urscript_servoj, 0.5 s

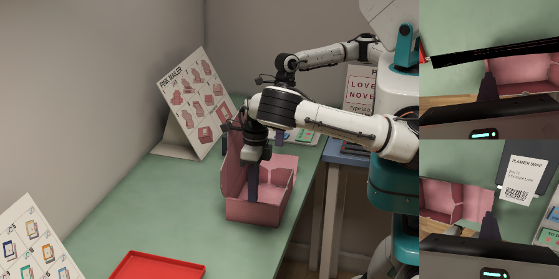R joints 74 68 -79 109 -86 79 -139, 423 -275 84, 1 25 -97, -3 -97 -25, 0. L joints 109 18 -119 99 104 -69 72, 436 81 85, 0 6 -100, -2 -100 -6, 0. Torso joints 352. Base. Camera 155 1489 969, 25 -86 -44, -96 -27 -1
servoj([1.2918, 1.1835, -1.3736, 1.9013, -1.4997, 1.3729, -2.4242]) # right
rq_move(255) # right
servoj([1.8961, 0.3188, -2.0796, 1.7292, 1.8188, -1.1996, 1.2548]) # left
rq_move(255) # left
set_torso([0.352])
set_base([0.000, 0.000, 0.0000])

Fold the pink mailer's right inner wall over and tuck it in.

servoj([1.2270, 1.1886, -1.4597, 1.8250, -1.5333, 1.2442, -2.5275]) # right
servoj([1.8806, 0.3165, -2.0872, 1.7241, 1.8089, -1.1829, 1.2535]) # left
set_base([0.000, 0.000, -0.0002])
